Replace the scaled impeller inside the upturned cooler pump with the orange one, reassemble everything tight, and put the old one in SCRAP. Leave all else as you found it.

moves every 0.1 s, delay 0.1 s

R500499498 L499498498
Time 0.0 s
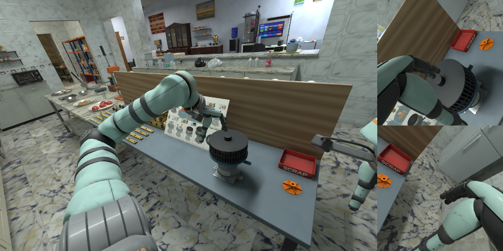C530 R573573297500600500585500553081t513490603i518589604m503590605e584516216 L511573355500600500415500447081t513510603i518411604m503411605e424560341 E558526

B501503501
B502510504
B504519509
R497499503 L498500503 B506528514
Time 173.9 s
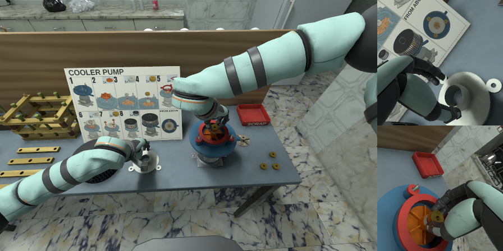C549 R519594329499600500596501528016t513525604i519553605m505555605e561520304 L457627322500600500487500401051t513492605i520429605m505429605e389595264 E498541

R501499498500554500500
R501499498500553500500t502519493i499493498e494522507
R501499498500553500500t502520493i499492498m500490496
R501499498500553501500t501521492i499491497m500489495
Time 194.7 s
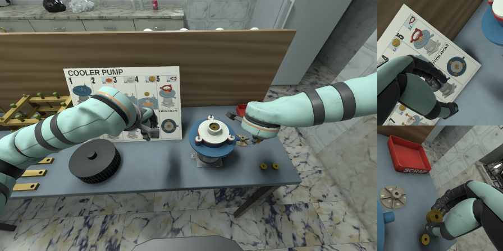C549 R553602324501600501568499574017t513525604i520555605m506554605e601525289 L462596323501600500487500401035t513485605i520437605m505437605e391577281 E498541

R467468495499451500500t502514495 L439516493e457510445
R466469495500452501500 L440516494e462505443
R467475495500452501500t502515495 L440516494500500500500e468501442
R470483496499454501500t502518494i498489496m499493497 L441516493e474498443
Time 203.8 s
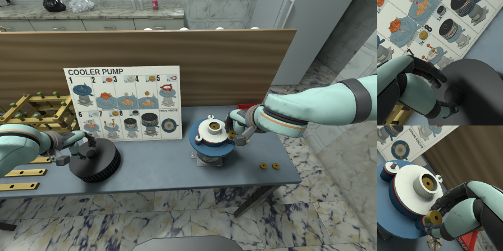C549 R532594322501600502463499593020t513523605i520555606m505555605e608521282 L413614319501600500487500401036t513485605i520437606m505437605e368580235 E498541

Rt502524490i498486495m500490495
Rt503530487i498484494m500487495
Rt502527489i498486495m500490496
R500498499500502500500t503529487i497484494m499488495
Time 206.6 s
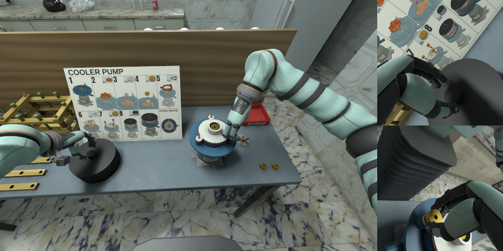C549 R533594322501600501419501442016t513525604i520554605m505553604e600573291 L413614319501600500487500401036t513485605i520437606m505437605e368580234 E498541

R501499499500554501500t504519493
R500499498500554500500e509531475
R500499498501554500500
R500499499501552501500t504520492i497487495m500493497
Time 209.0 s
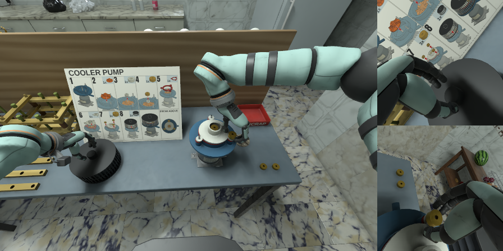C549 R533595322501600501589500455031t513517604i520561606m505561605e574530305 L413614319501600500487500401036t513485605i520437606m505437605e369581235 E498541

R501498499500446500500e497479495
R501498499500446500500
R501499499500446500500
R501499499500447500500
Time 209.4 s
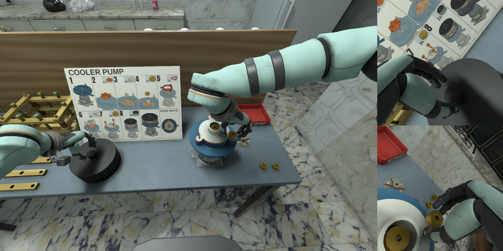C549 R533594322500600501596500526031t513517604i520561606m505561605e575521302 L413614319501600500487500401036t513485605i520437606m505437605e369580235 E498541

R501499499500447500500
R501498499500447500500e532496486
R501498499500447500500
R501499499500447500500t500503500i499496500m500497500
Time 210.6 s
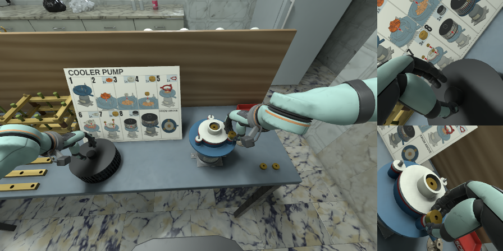C549 R533594322500600501459499591016t513524604i520554605m505553604e609522281 L413614319501600500487500401036t513485605i520437606m505437605e368580235 E498541

R500498499500500500500t504530487i497482493m499487494
Rt504529488i496483494
Rt504527489i496484494m499488495
R500498500500502500500t503522492i498487496m500491497
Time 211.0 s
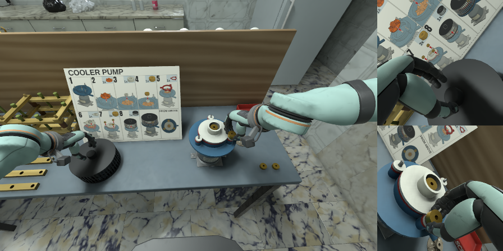C549 R533594322500600501459499591016t512525604i519553605m504552604e609522281 L413614319501600500487500401036t513485605i520437606m505437605e368580235 E498541

R500498500500512500500t503519493i499489496m501493497
R500498499500524500500t503516495i499490497m501495498
R500499499500537500500t502513496i499492497m500496498
R500499500500548500500t502511497i499493498m500496499e460490528
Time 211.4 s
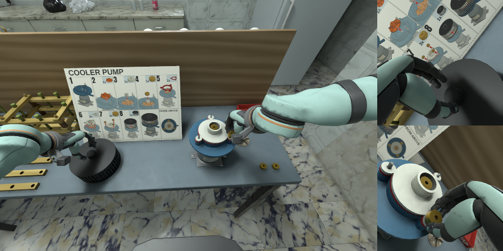C549 R533594322500600500493500600017t512524604i520553605m505553605e602521287 L413614319500600500487500401036t513485605i520437606m505437605e368581235 E498541

R500498499500554500500t502511497
R500498499501555500500t503514496i499492498m500495499
R500499499501555500500t504517494i498490497m499493497
R500499499500555500500t504519494
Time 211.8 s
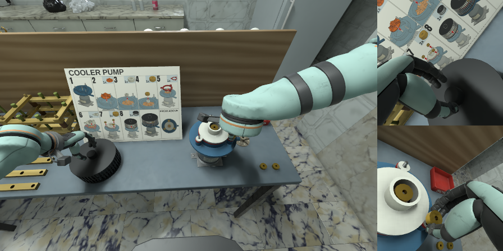C549 R533595322500600501568500573017t511524604i520553605m505553605e583519298 L413614319501600500487500401036t513485605i520437606m505437605e369581235 E498541

R500499499500555500500t505518495
R500499499500554500500t505519494m500493497
R501499499500555500500i499489497
R501499499500555500500t505517494i499490496e494523509
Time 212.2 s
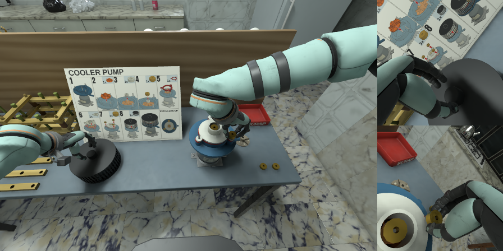C549 R533595322500600501600500498016t511524604i520553606m505553605e574524303 L413614319501600500487500401036t513485605i520437606m505437605e369581235 E498541

R500499499500554500500t505516495i499490497m500494498
R501499500500554501500t504514496i498491497
R501499500500554501500m500494498
R501499499500555501500t504513496
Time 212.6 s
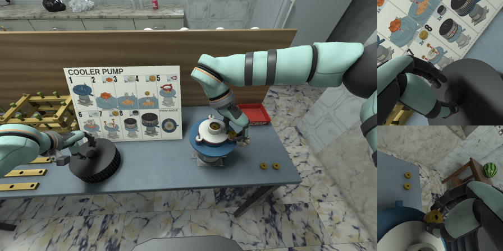C549 R533594322500600501566500425017t512524604i521554606m505553605e577535305 L413614319501600500487500401036t513485605i520437606m505437605e368580235 E498541

R501499499500555501500e526542496
R501499500500555500500m500495498
R501499500500554500500
R501499499500554501500t503514496i498489497m500494498
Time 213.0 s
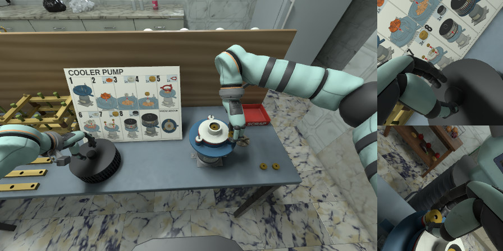C549 R532595322501600501489501401017t513524604i520554606m505553605e589554302 L413614319501600500487500401036t513485605i520437606m505437605e368580235 E498541

R502499499500554501500t503515495m500493497
R501499499500554501500i498489496e523547476
R501499499500555501500m500494497
R501499499500555500500i498490497m500495498
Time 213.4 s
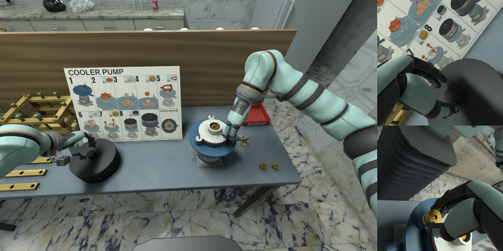C549 R532594322500600501419501442016t513524604i520554605m505552605e600573291 L413614319501600500487500401036t513485605i520437606m505437605e368580234 E498541

R501499498500554500500t503517495i498489497m500494498e513536473
R501499498500554501500t503519494i498488496m499493497
R501499499500554501500
R500499499500552500500t503517494e502519483
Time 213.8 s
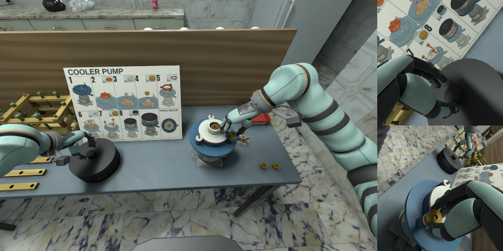C549 R533594322501600500402500521016t513525604i520554606m505553605e605587280 L413614319501600500487500401036t513485605i520437606m505437605e368580235 E498541

R500499499500542501500t503515495i498489496m500494498
R500499499501528501500t502511497i498492498m500496499
R500499499500505500500t501504499i499497499m500499499
R500499499500482499500t501500500i500501500m500501500
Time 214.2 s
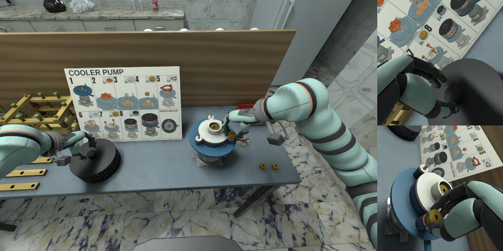C549 R533595322500600501418500558017t513524604i520554606m504553605e604590277 L413614319501600500487500401036t513485605i520437606m505437605e368581235 E498541

R500499499500463499500t500499500i500501500m500501500
R500499499500451500500t500499500i500502500m500502500
R500499498499447500500t499498500i500502500m500503500
R501498499500447500500t499495500i500506500m500506500e491473525
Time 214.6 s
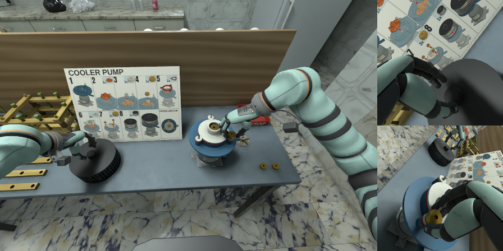C549 R532595322501600500400501494022t514522604i520557606m504555605e604583283 L413614319501600500487500401036t513485605i520437606m505437605e368581235 E498541

R500498499500447500500t499494500m501506500
R500498499500446500500t500497500
R500498499501447500500t500499500i500501499
R500498499501447500500
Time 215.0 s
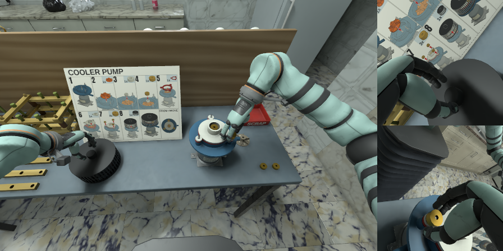C549 R533595322500600500436500423031t513517604i520562606m505561605e597567295 L413614319501600500487500401036t513485605i520437606m505437605e368580235 E498541

R500498499500446500500
R500499499500447500500
R501499499501447500500
R501498499501446500500
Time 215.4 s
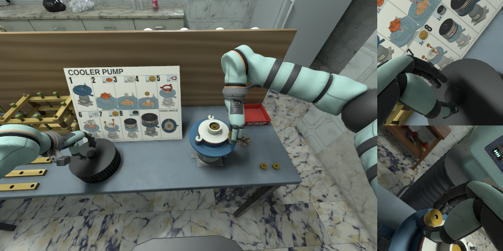C549 R533595322500600500513500401031t513517604i520562605m505561605e585547303 L413614319501600500487500401036t513485605i520437606m505437605e369580234 E498541

R501498498501446499500
R501499498500447499500e475468503
R501499499500446500500
R501499499500446500500t500503500i500499500m500498500
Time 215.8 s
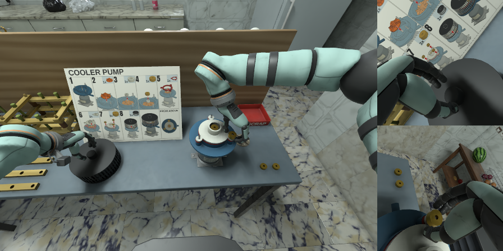C549 R533595322500600501582500443031t513517604i520562605m505561605e575532305 L413614319501600500487500401036t513485605i520437606m505437605e369581235 E498541

R501499498500447500500t500505500i500493500m500496500
R501498499500449500500t500505500i500496500
R501499499500458500500t500504500i500496500m500496500e503488495
R501499499500470500500t500504500i500496500m500496500
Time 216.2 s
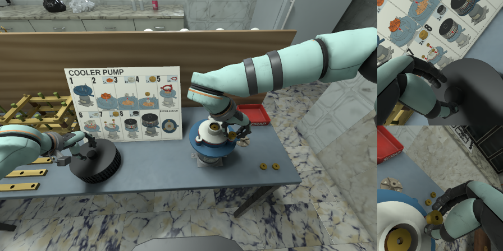C549 R533595322500600501599500515023t513522604i520557605m505557605e575522303 L413614319501600500487500401036t513485605i520437606m505437605e369581235 E498541

R501498499500485500500t500499500m500496500
Rt500505499i499499500m500499500
Rt501518494i499494498m500494497
Rt503529488i498488496m499488494
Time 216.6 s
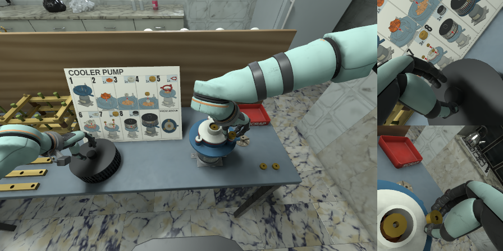C549 R533595322500600501596500528018t513524604i520555605m505555605e575521302 L413614319501600500487500401036t513485605i520437606m505437605e369581235 E498541

R501499499500502500500t504531486i498486495m499486494
R502499499500511500500t504530486i498485494m499485493
R502498499500524500500m500486494
R502499499500538501500
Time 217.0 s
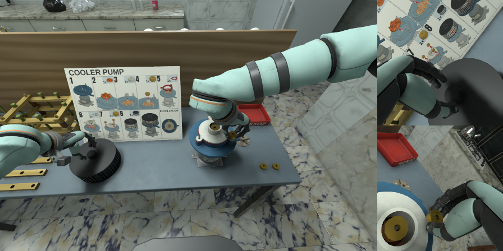C549 R533595322501600500600499510016t512525604i521554605m504553604e574523303 L413614319501600500487500401036t513485605i520437606m505437605e369581235 E498541

R501499499501548501500t504529487i497486495
R501499499500553500500t504527489i497487496m500488495e504525506
R501499499500553500500t504525490i497488496m500489495
R501499499500553501500t503523491i498489496m500490496
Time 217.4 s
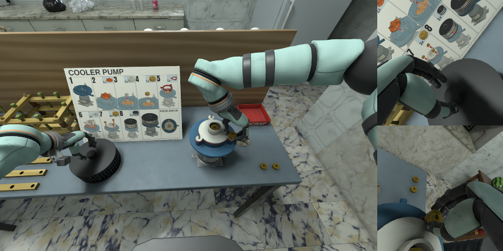C549 R533595322501600501577500437016t512526604i520554605m505554605e575532305 L413614319501600500487500401036t513485605i520437606m505437605e369580235 E498541

R501499499501553501500t503520493i498490497m500491497
R501499499500553500500t502518494
R501499498500553500500m499491497e527545492
R501499498500553501500t502518494i499491497m499492496
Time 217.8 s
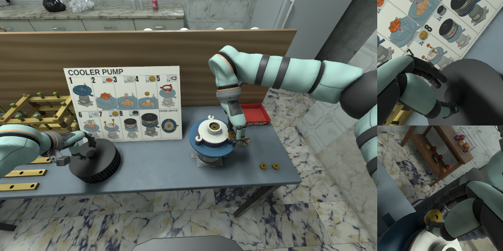C549 R532595322500600501506501400017t513525604i520555605m505554605e586549303 L413614319501600500487500401036t513485605i520437606m505437605e368580234 E498541

R501499499500553501500t502518494
R500499499500553500500m500493497
R500499498500554500500t505520493i498491497m500491496
R500499499500554500500t506523492i498490497m500489496e520543473
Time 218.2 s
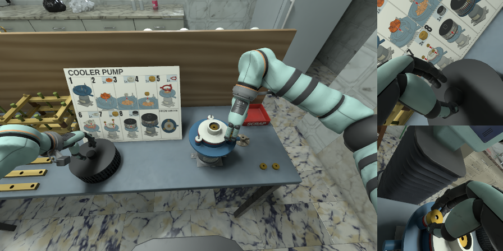C549 R533595322500600501432501427016t511525604i520554605m505554604e598568294 L413614319501600500487500401036t513485605i520437606m505437605e368580235 E498541

R500499499500554500500t506523491
R500499499500554501500i498489497
R500499499500554501500e508532475
R500499499500554500500t504522492m499490496
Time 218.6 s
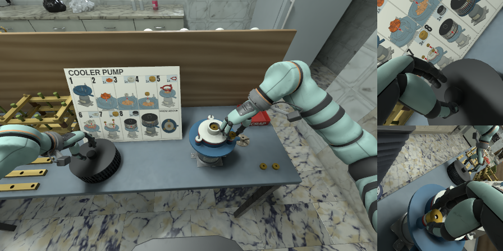C549 R533595322500600501400500501016t512525604i521554605m505554605e604584282 L413614319501600500487500401036t513485605i520437606m505437605e368581235 E498541

R499499499500552500500t504520492i498489496m499491496
R499499499500542501500t505519493i498490497
R500499500500530501500t504514496i498493498m500494498
R500498500500516500500t502505499i499498500m500498499
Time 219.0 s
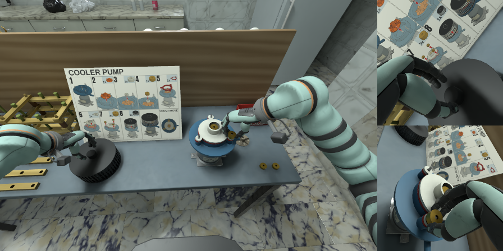C549 R533595322500600501421499561016t510525604i521553605m505554605e605590277 L413614319501600500487500401036t513485605i520437606m505437605e368581235 E498541

Rt501500500i500501500m500501500
Rt502500500i500502500m500501500
Rt502499500i500503500m500502500
Rt502499500i500503500m500503500
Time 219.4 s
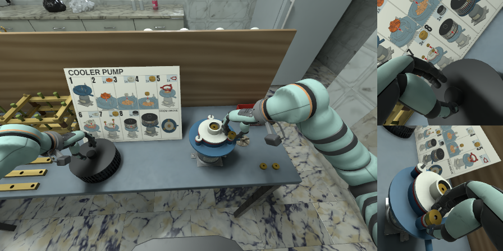C549 R533595322500600501423500564022t510522604i520556605m505556605e605589277 L413614319501600500487500401036t513485605i520437606m505437605e368580235 E498541

Rt502495500i500506500m500506500
Rt502493500m500506500
Ri500504500
Rt501497500
R501494499500498500500
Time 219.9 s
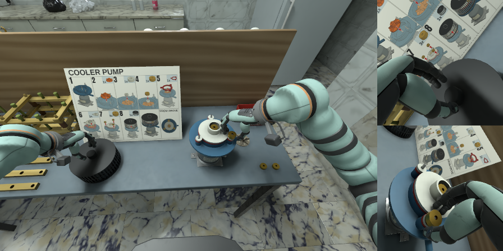C549 R533595322500600501423500564033t512516604i520562605m505562605e605589277 L413614319501600500487500401036t513485605i520437606m505437605e368580235 E498541

R501486499500495500500
R503482499500484500500
R508483498500467500500e502488507
R513488497500456500500e504485506
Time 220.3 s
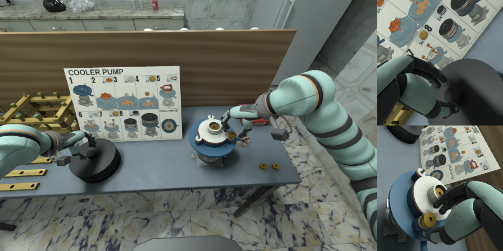C549 R534589322501600501412500548034t513515604i520562605m505562605e606585280 L413614319501600500487500401036t513485605i520437606m505437605e368580235 E498541

R518496496500453500500e506481505
R520504496500452500500e507478506
R520512496500452500500e505477507
R522521495500453500500e504477507
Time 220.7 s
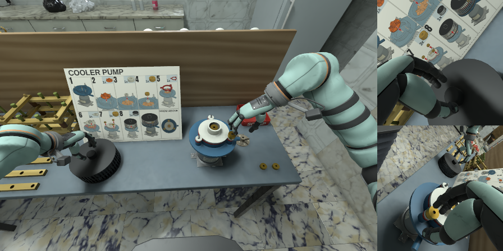C549 R541589321500600500402500478034t513515604i520562605m505562605e609576282 L413614319501600500487500401036t513485605i520437606m505437605e368580235 E498541

R526530494500453500500e504478506
R530535494501453500500e502478507
R531537494501452500500e499477508
R531538493501451499500e496478510
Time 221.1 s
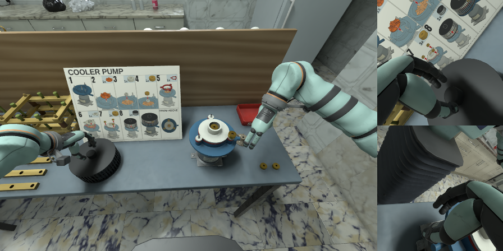C549 R555606318499600500449499414034t513515604i520562605m505562605e610566284 L413614319501600500487500401036t513485605i520437606m505437605e368580235 E498541

R530538493501452499500
R529537494501453500500
R527535495501455500500
R520530496501462499500
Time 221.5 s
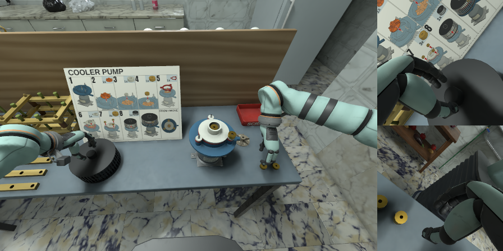C549 R566621316499600499509500400034t513515604i520562605m505562605e608559288 L413614319501600500487500401036t513485605i520437606m505437605e368580235 E498541

R509522497501474499500
R503514499501485500500
R501505499500494500500
hold
